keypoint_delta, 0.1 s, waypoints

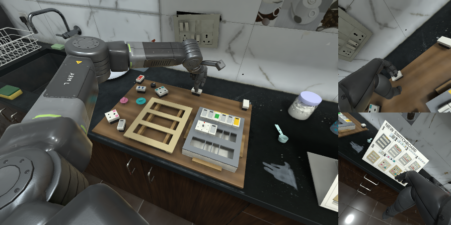R 552 319 -127, 0 100 0, 41 0 91, 96, tips 15 -12 123, 21 106 124, 4 106 125, -13 107 122, -28 104 102. L 125 448 600, 0 100 -1, -46 -1 -89, 37, tips 15 -21 124, 24 -73 126, 6 -73 125, -10 -40 66, -22 -39 59. Base. Head 38 44. Camera 543, -1 72 70, 100 2 0

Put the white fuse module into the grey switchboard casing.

R499500499503500501501499501t500500500i500500500m500500500r500500500l500500500 L502524545498501498503500506t500499500i500500500m500501500r500500498l500500500 B499500499 E496499
